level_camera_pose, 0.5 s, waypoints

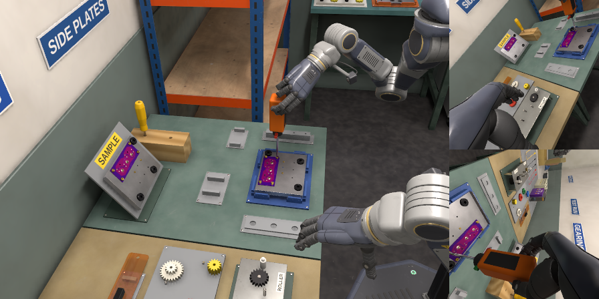R 115 642 977, -68 70 22, -31 0 -95, 36, tips 14 21 124, 24 72 125, 7 73 125, -11 43 56, -22 42 51. L 166 611 450, 0 100 0, 75 0 -66, 96, tips 15 12 123, 21 -106 124, 4 -106 125, -13 -107 122, -28 -104 102. Base. Camera 864, -3 63 78, 100 6 0
R529661494432570522469500405036t500500500i500500500m500500500r500500500l500500500 L541653362500600500575500434096t500500500i500500500m500500500r500500500l500500500 B500500500

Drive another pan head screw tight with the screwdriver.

R529662494433570522469501405021t505534488i498483495m499484495l501499500 L541653363500600500575500434096
